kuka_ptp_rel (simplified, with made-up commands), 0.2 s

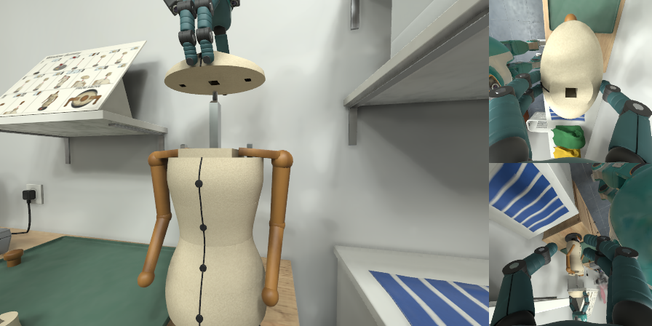R joints 145 137 -95 129 -46 100 66, 210 -350 1195, 24 45 -86, -87 50 2, 39, tips 0 -29 145, 12 27 147, -12 27 147. L joints 135 51 -96 76 -50 99 50, 450 111 1252, 0 0 -100, 100 -1 0, 84, tips 0 52 145, 12 -49 146, -12 -49 146. Torso joints 487. Base. Head 10 2. Camera 197 16 1114, 98 18 -3, 18 -98 0

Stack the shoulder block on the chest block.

R: PTP_REL {A1 0.03, A2 0.09, A3 0.08, A4 0.06, A5 0.05, A6 0.07, A7 0.04}
R: GRIP(39.4)
L: PTP_REL {A1 0.24, A2 0.71, A3 0.06, A4 2.43, A5 -0.04, A6 -1.05, A7 1.87}
L: GRIP(69.0)
